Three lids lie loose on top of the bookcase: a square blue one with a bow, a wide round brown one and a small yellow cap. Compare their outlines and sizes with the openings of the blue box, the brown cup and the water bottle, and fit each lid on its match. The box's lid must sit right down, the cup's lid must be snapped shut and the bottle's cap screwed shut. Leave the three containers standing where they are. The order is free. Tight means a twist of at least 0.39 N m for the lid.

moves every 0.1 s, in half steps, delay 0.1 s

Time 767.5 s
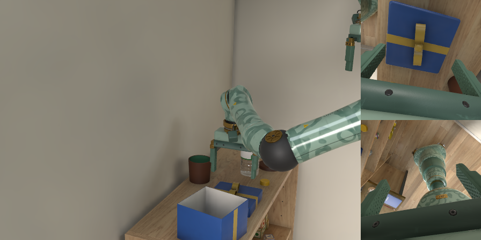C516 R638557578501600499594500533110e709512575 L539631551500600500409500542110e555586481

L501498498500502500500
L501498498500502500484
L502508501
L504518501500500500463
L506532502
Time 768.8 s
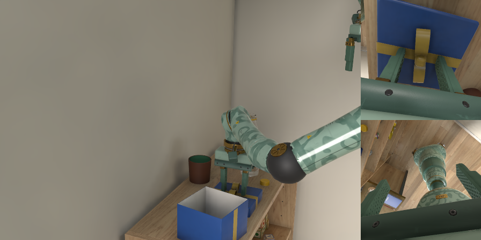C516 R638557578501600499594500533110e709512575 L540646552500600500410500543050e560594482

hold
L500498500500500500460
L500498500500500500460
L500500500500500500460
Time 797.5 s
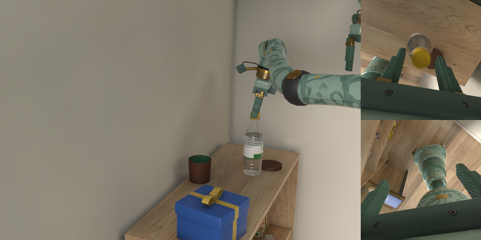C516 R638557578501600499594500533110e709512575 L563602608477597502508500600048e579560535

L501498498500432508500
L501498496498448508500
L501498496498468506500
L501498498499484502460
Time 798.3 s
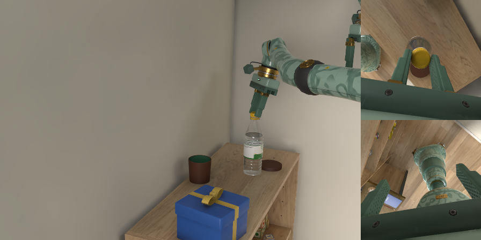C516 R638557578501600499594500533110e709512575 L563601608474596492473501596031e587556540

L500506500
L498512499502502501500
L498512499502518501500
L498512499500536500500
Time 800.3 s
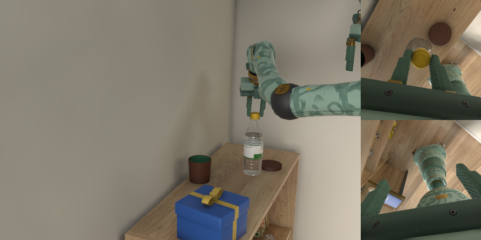C516 R638557578501600499594500533110e709512575 L564602608505596528598501481031e569568524

L502506499498528499500
L501500496498510499517
hold
hold
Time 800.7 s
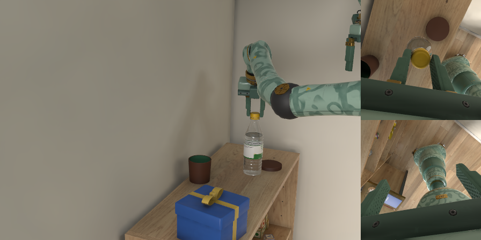C516 R638557578501600499594500533110e709512575 L563602608507596527596500473048e569568524

hold
L502494499
L500484500
L499476502501496498493
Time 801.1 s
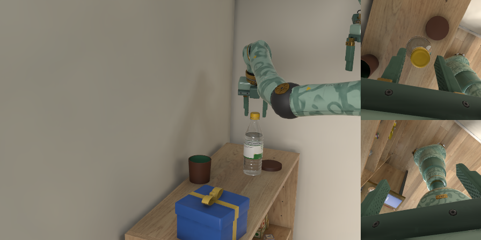C516 R638557578501600499594500533110e709512575 L564601608507596526596500473048e569567524

L499476502501482498500
L501482504500466500495
L498490506499450502500
L498496508500440500494
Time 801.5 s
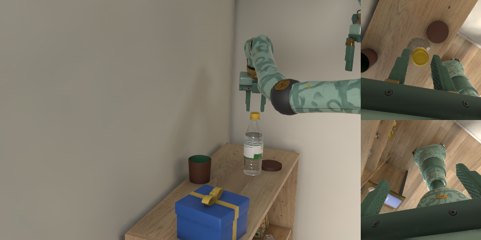C516 R638557578501600499594500533110e709512575 L563597609501596527600500496036e569565525

L497500505500434500500e500490500
L496498501500432500496
L495498497500434500500
L497498495500436500500
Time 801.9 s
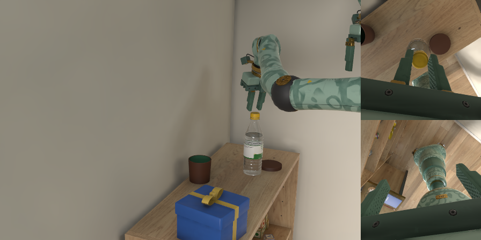C516 R638557578501600499594500533110e709512575 L562597610489596525591500542026e569563526

L499500498500446500500
L499498498502462501500
L501498498500480500500
L499500498500492500497
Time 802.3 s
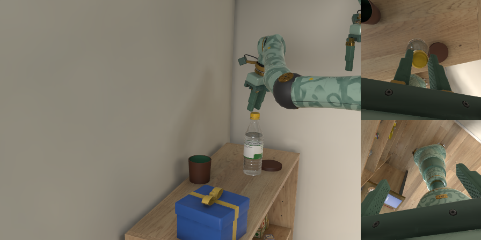C516 R638557578501600499594500533110e709512575 L562597609482596521574500567026e571562527

L501500498500498500497
L501500498
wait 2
L502506501
L502512501
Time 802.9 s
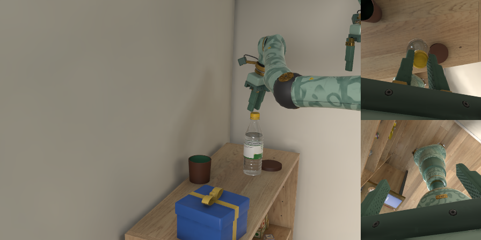C516 R638557578501600499594500533110e709512575 L562597609482596521574500568023e571562528

L500514500
L500512500
L499514502498500499500
L498520501496500499500
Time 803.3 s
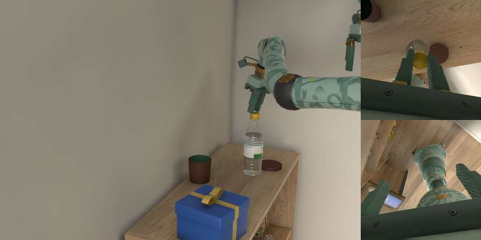C516 R638557578501600499594500533110e709512575 L562599609481596521574500568023e571563528

L497524503
L497528503496502499500
L497530503496508499500
L497530503496516499500
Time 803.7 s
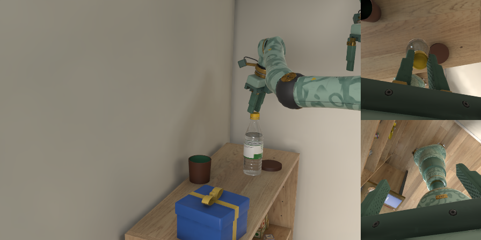C516 R638557577500600500594500533110e709512575 L562599610482596519574500567023e572563529

L499530504499526498500
L499530504499530498500
L499528504498528499500
L499528504498522499500
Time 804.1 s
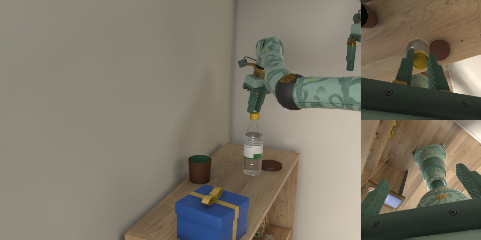C516 R638557577500600499594500533110e709512575 L562599610486597522585500553023e571563528

L499528504498514499500
hold
hold
L498530499496502499500
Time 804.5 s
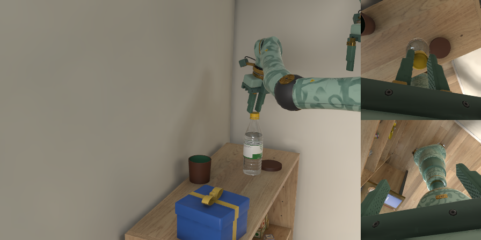C516 R638557577500600499594500533110e709512575 L562599610488596523588500547023e571563527

L496532499496504499500
L498534499496510499500
L498534499496514499500
L498536501496518499500
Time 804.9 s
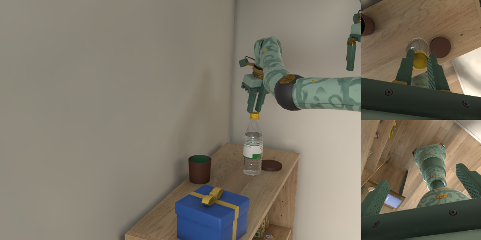C516 R638557577500600499594500533110e709512575 L563599610489597524591500542023e571564527

L498536501497520497500
L498538499497520497500
L498538501496520499500
L496540501496518499500
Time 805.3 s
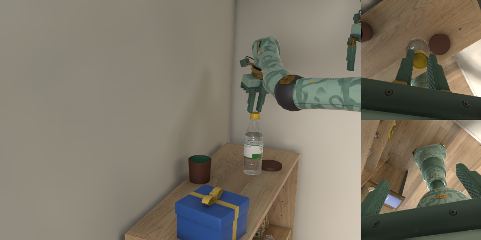C516 R638557577500600500594500533110e709512575 L563599610493597525595499532023e571564527

L496542501496518499500
L498542501496520499500
L498544501494520498500
hold
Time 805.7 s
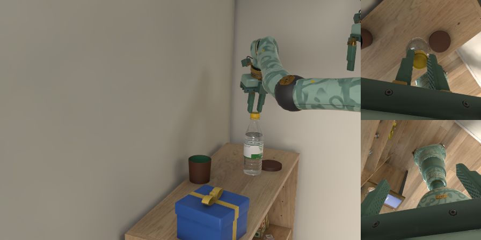C516 R639557577500600500594500533110e709512575 L563599610496597525598499519023e571564527

hold
L496544501496504499500
hold
hold
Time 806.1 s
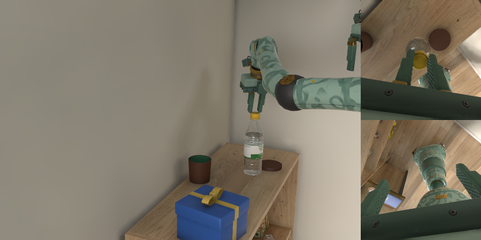C516 R639557577500600500594500533110e709512575 L563599610496597525599499517023e571564527

L496534499498502499500
L497524497500502500500
L497506495502504501500
L502486494504500501503
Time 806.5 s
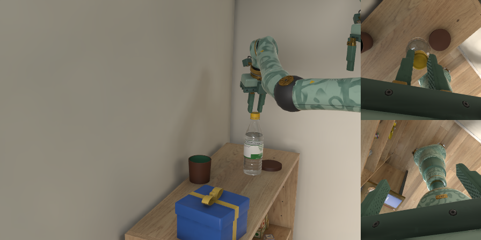C516 R638557578500600499594500533110e709512575 L563599610496597526599500517023e569564526

L517462492505490505500
L538444489506478510520
L567458490507462514500
L584490495510450519521
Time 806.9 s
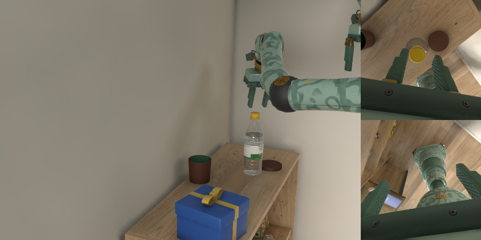C516 R637557578501600499594500533110e709512574 L568591608488595528596504528046e568562525

L585530506513446520500
L575562513516446519517
L560586518518450517500
L544596520518456517514
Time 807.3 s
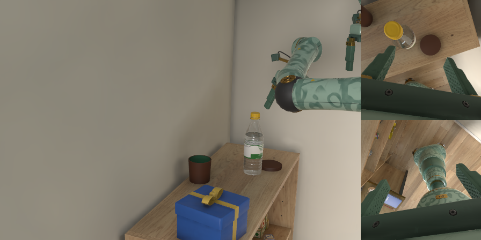C516 R638557578501600499594500533110e709512575 L584599610464589529577511563084e575567530

L529604522521462516500
L514608524521464514500
L500610525523466514500
L490604524523470514500
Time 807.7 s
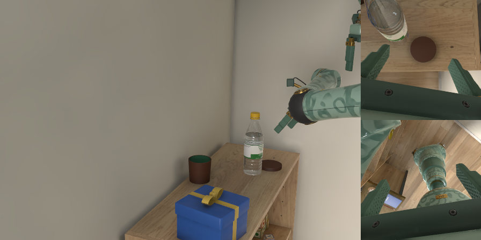C516 R638557578501600499594500533110e709512575 L589621615447580528555508583098e587578535

L484586521520478511500
L484562514514484508500
L490532508
L496510501
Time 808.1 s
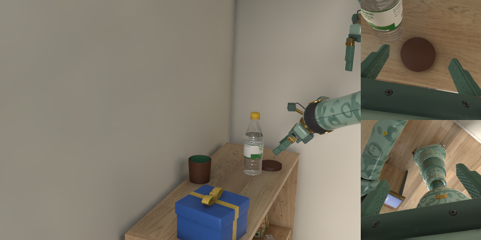C516 R638557578501600499594500533110e709512575 L587637619436572528541501591098e596583537

L498500499500500500500
L499500498
hold
L498502499
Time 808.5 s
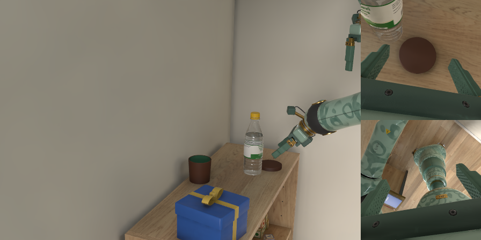C516 R638557578501600499594500533110e709512575 L586638619436572528541500591098e596583537

L493516502
L487532503
L482546506
L481552508
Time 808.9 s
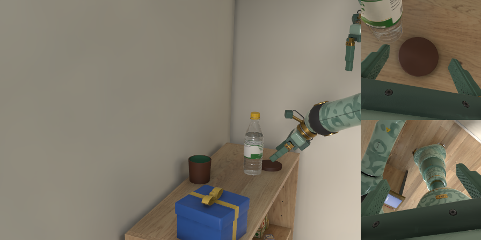C516 R638557578501600499594500533110e709512575 L583645620436572528540501592098e599584538

L484544506
L491530504
L496514501
L498506499
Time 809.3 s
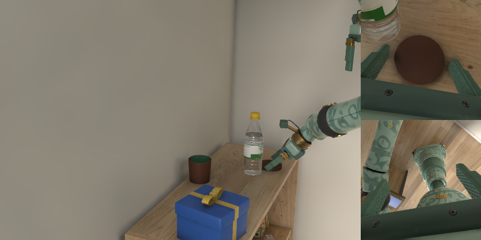C516 R638557578501600499594500533110e709512575 L581651621436572528540500592098e605585539

hold
hold
L500500500
L500500500500500500460
L500498500500500500460
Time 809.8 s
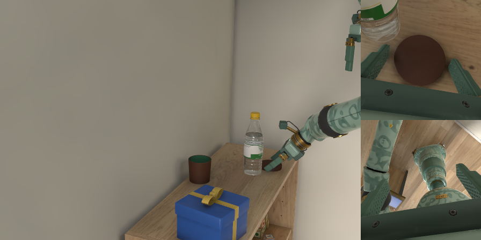C516 R638557578501600499594500533110e709512575 L581651621436572528541500591098e605585539

L500498500500500500460
L501498498500500500490
L502500499502500501490
L501500498502500501490
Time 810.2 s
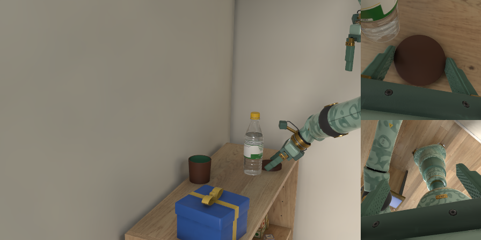C516 R638557578501600499594500533110e709512575 L581651621437572528541500591081e605585539

L500500500500500500500
L500498500
hold
hold
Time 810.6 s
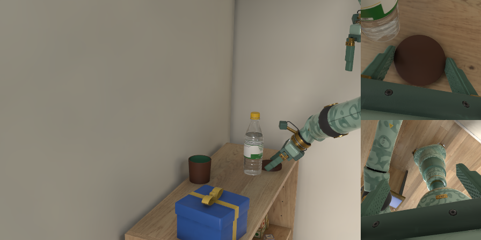C516 R638557578501600499594500533110e709512575 L581651621436572528541500591081e605585539

hold
L501484498
L504470493
L518456470500496500500e441496481
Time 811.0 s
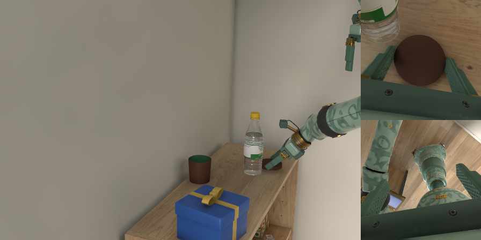C516 R638557578501600499594500533110e709512575 L582647620436572528540500591081e602585538

L532448442500492500500
L528442416498490499500
L515440403498488499500
L487442398498486499500
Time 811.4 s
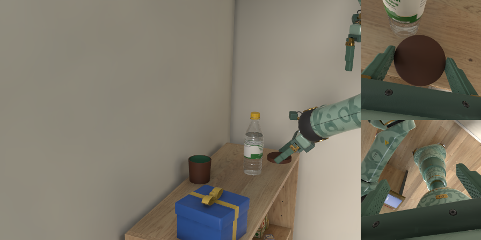C516 R638557578501600499594500533110e709512575 L587635603436572525535499594081e586587529

L462446401498484501500
L434454413498484501500
L416464425498486501500
L400472439498488499500
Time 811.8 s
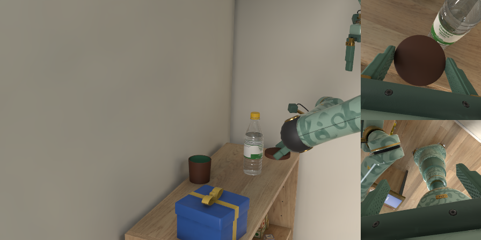C516 R638557578501600499594500533110e709512575 L572626586433572518526500597081e572588516

L391480451498488499500e438468443
L383490464500488500500
L382498476500490500500
L381504488500492500500
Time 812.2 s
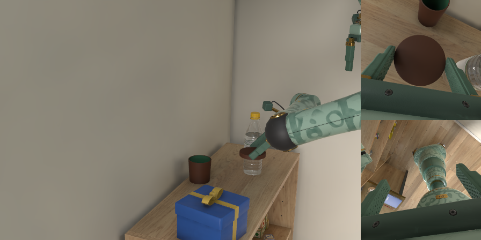C516 R638557578501600499594500533110e709512575 L548625579432573512518500598081e561582505

L385506497500492500500
L405508500502494501500
L431508503502496501500
L462504503
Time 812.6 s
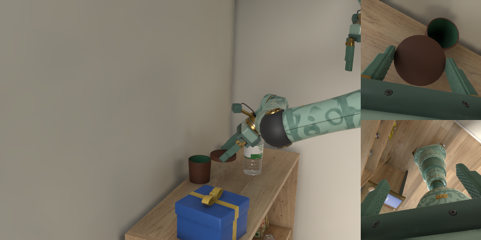C516 R638557578501600499594500533110e709512575 L531627580432573510514500599081e558579503

L487500501
hold
hold
hold
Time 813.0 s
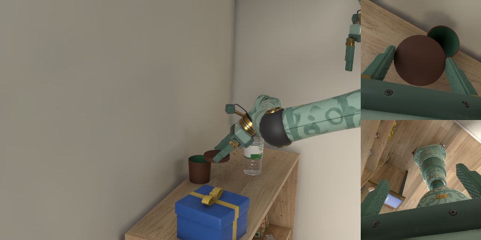C516 R638557578501600499594500533110e709512575 L529627580432573510514500599081e558579502

hold
hold
L502500501
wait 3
L489500512500500506500
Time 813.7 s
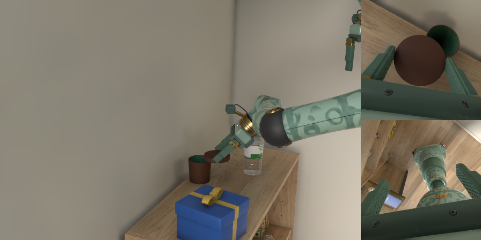C516 R638557578501600499594500533110e709512575 L529627580432573510514500599081e558579503

L476502527501500511500
L464504544502500515500
L457506553501500519500
L463512546501500519500
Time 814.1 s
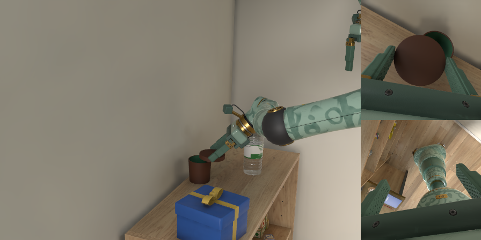C516 R638557578501600499594500533110e709512574 L523628586426567510513501599081e563579511

L477518533504502517500
L490518516503502511500
L497514505502502507500
L494508500
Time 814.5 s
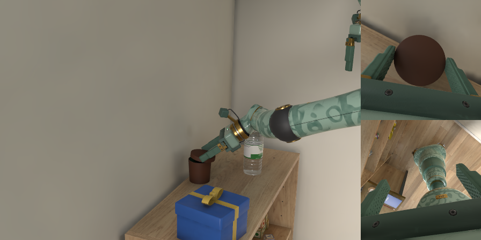C516 R638557578501600499594500533110e709512575 L518632593420559511514501599081e568581516

L489502501500500500500
L489502501498500493500
L491504502497500487500
L494506500499500481500
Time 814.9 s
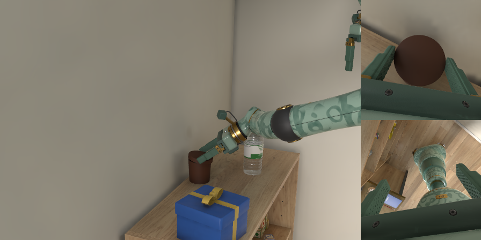C516 R638557578501600499594500533110e709512574 L516633593421561510514501599081e568580518

L498506499500500477500
L501508498499500481500
L501508498497500487500
L502506499498500493500
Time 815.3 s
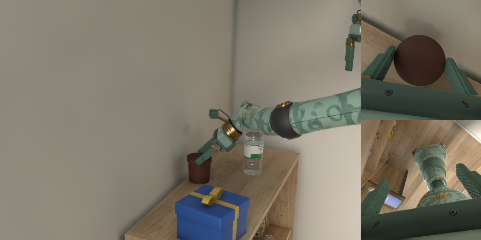C516 R638557578501600499594500533110e709512575 L516635593430571510514500599081e568579519

L504506499
hold
hold
hold
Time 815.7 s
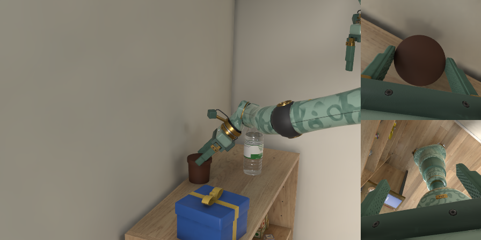C516 R638557578501600499594500533110e709512575 L516635593431572509514501599081e568579519

L502512501
L500518500
L498522501
L498526501
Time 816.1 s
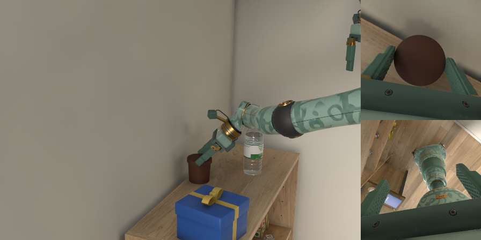C516 R639557577500600499594500533110e709512575 L516635593431572509514501599081e569579520

hold
hold
L500520500
L500512500
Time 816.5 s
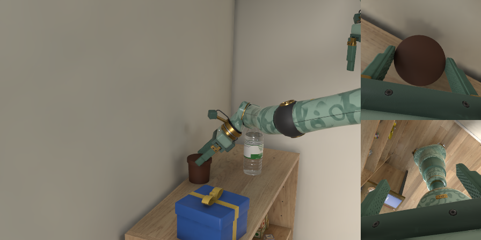C516 R638557578500600499594500533110e709512575 L516635593430571509514501599081e569579520

L502504499
L502494499
L502488499
L502484499
